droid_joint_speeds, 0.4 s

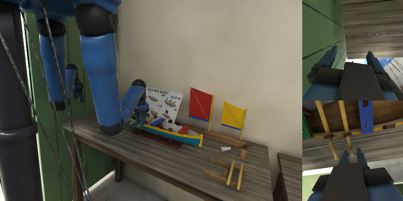R joints -31 9 106 -3 -105 14, 461 -3 135, 18 5 -98, 26 -97 0, 28. L joints 57 0 124 9 -113 -52, 304 501 173, 22 7 -97, 1 -100 -7, 94. Torso joints 764. Base. Camera -177 -715 529, 68 68 -26, 72 -69 7

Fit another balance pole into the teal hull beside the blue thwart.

[0.53, -0.15, 0.25, 0.10, -0.08, -0.50, 0.70, 0.00, 0.00, 0.00, 0.00, 0.00, 0.00, 0.00, 0.000, 0.000, 0.000, 0.000]
